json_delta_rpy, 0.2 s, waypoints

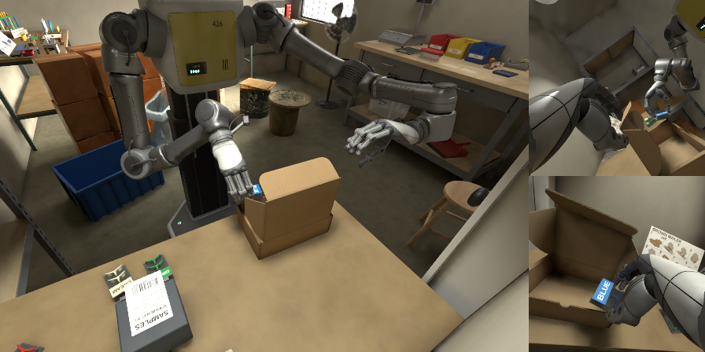R 536 -77 128, 27 17 -95, 93 -30 21, 47, tips 13 18 134, 25 82 136, 7 82 135, -12 82 131. L 676 172 253, -13 -73 -67, 12 66 -74, 55, tips 13 -15 134, 25 -87 135, 6 -86 135, -12 -88 131. Base. Camera 1011 -331 618, -65 43 -63, 53 85 3

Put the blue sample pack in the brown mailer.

{"right": {"position": {"x": 9.4, "y": 56.0, "z": 0.2}, "rotation": {"roll": -0.4, "pitch": 0.6, "yaw": 5.2}, "grip": 0.32, "thumb": {"thumb_x": 0.9, "thumb_y": 15.2, "thumb_z": -2.1}, "index": {"index_x": -0.6, "index_y": -8.4, "index_z": -1.1}, "middle": {"middle_x": -0.1, "middle_y": -4.5, "middle_z": -0.9}, "ring": {"ring_x": 0.0, "ring_y": -2.8, "ring_z": -0.8}}, "left": {"position": {"x": 0.1, "y": -0.4, "z": 0.4}, "thumb": {"thumb_x": -0.2, "thumb_y": 0.2, "thumb_z": 0.0}, "ring": {"ring_x": 0.0, "ring_y": -0.1, "ring_z": 0.0}}}
